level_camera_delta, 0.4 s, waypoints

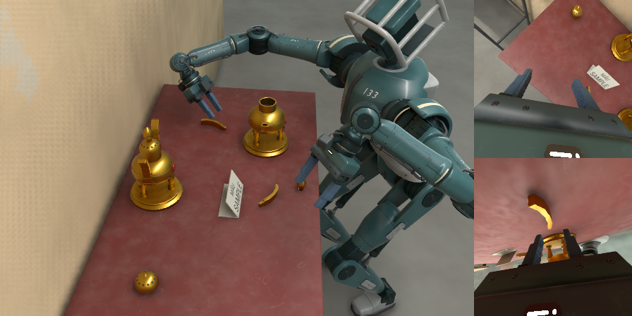R -80 957 1405, 57 76 -32, 49 0 87, 40. L 170 766 800, -51 83 -21, -39 -1 92, 80. Base. Camera 1021, 0 64 77, 100 0 0

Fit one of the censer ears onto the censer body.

R499545498500500499500 L500500500 B500500500
